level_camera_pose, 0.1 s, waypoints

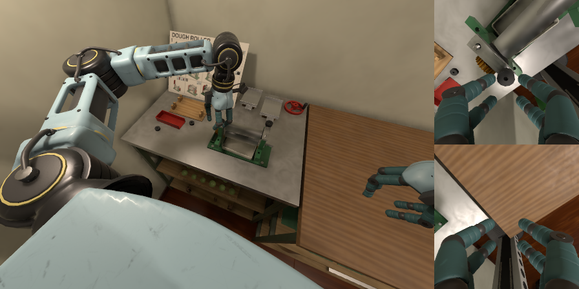R 384 344 81, 0 100 0, 52 0 -86, 32, tips 19 -24 131, 19 24 131, -19 24 131, -19 -25 131. L -1 380 355, -11 99 -5, 43 0 -90, 31, tips 19 24 131, 19 -23 131, -19 -23 131, -19 22 131. Base. Head 29 56. Camera 558, 0 83 56, 100 0 0
R596586270500600500552500414032t500500500i500500500m500500500r500500500 L500595339489599495543500410031t500500500i500500500m500500500r500500500 B500500500 E500500

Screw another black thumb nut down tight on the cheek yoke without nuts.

R596586270501600499552499414032t500499500m500501500r500499499 L502595337495599490591501458030t500499499r500499500 E495500
